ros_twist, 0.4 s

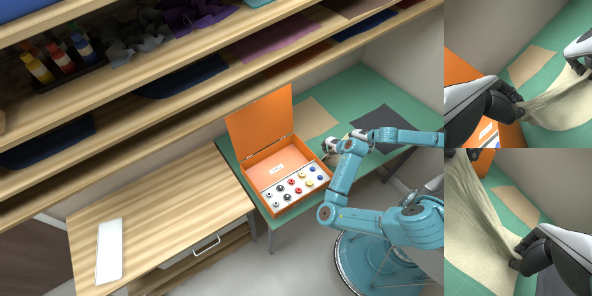R 487 -83 14, 1 0 -100, 100 -3 1, 5, tips 15 35 123, 21 48 125, 5 62 123. L 486 90 99, 0 0 -100, -100 3 0, 0, tips 14 -44 122, 24 -55 125, 4 -59 124. Base. Camera 104 701 1178, 54 -15 -83, -48 -86 -16

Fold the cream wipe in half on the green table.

right_twist: {linear: {x: -0.001, y: -0.007, z: 0.051}, angular: {x: 0.00, y: 0.00, z: 0.00}}
right_gripper: {position: 0.001}
right_thumb: {thumb_x: 0.000, thumb_y: 0.000, thumb_z: 0.000}
right_index: {index_x: 0.000, index_y: 0.000, index_z: 0.000}
right_middle: {middle_x: 0.000, middle_y: 0.000, middle_z: 0.000}
left_twist: {linear: {x: 0.001, y: -0.001, z: 0.005}, angular: {x: -0.02, y: 0.02, z: 0.00}}
left_gripper: {position: 0.000}
left_thumb: {thumb_x: 0.000, thumb_y: 0.000, thumb_z: 0.000}
left_index: {index_x: 0.000, index_y: 0.000, index_z: 0.000}
left_middle: {middle_x: 0.000, middle_y: 0.000, middle_z: 0.000}
cmd_vel: {linear: {x: 0.000, y: 0.000}, angular: {z: 0.000}}
